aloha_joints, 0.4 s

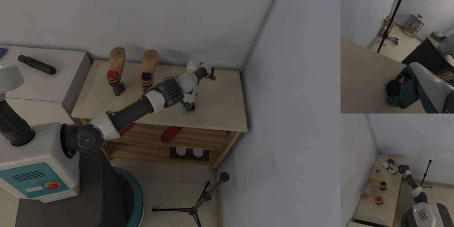R joints -40 109 42 -54 103 -14, 275 -654 15, -6 -7 -100, -84 54 1, 32, tips 15 10 124, 15 69 126, 7 44 73, -10 41 65, -21 39 59. Torso joints 191. Base. Camera -312 -372 922, 53 -15 -84, -23 -97 3
[-0.703, 1.905, 0.737, -0.940, 1.803, -0.239, 0.33, 0.015, 0.010, 0.124, 0.015, 0.069, 0.126, 0.007, 0.044, 0.073, -0.010, 0.041, 0.065, -0.021, 0.039, 0.059, 0.191, 0.000, 0.000, 0.000]

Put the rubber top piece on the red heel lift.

[-0.641, 1.896, 0.752, -0.984, 1.829, -0.224, 0.17, 0.015, 0.012, 0.124, 0.015, 0.065, 0.125, 0.007, 0.044, 0.073, -0.010, 0.041, 0.064, -0.021, 0.039, 0.058, 0.190, 0.000, 0.000, 0.000]
